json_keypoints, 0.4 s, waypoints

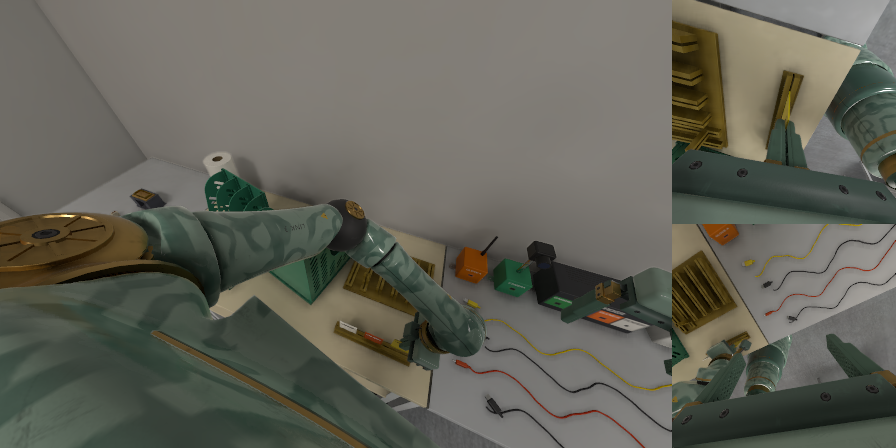R 407 -234 386, 0 0 -100, 0 -100 0, 110. L 317 -6 107, -5 26 -97, -97 -24 -2, 1. Base. Head 36 48. Camera 87 46 741, 54 39 -74, 59 -81 0
{"right": {"points": [407.0, -234.2, 506.0, 406.8, -169.2, 386.0, 406.9, -299.2, 386.0]}, "left": {"points": [323.0, -36.9, 222.7, 307.4, -8.5, 106.7, 327.4, -3.6, 107.0]}, "base": [0.0, 0.0, 0.000], "head": [0.628, 0.838]}

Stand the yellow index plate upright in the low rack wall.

{"right": {"points": [407.0, -234.2, 506.1, 406.9, -169.2, 386.1, 406.9, -299.2, 386.1]}, "left": {"points": [316.9, 3.9, 371.3, 301.6, 32.2, 255.3, 321.2, 37.1, 255.6]}}
